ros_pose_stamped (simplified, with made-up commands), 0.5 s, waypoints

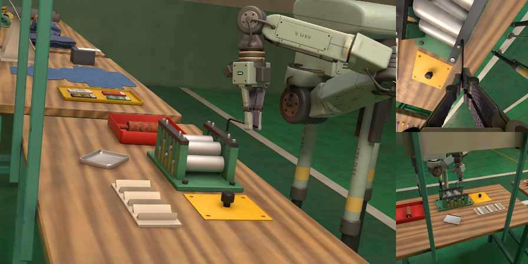R 479 170 163, -5 18 -98, -92 -39 -2, 3. Base. Camera 1219 1562 474, -39 -90 -22, -92 37 13
pose: {position: {x: 0.4790, y: 0.1698, z: 0.1633}, orientation: {x: -0.830, y: 0.549, z: 0.073, w: 0.062}}
gripper: {position: 0.0034}
base: {forward: 0.0000, left: 0.0000, turn_left: 0.000}

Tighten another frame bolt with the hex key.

pose: {position: {x: 0.4374, y: 0.0148, z: 0.1614}, orientation: {x: -0.941, y: 0.326, z: 0.083, w: 0.039}}
gripper: {position: 0.0000}
base: {forward: 0.0001, left: 0.0001, turn_left: 0.000}
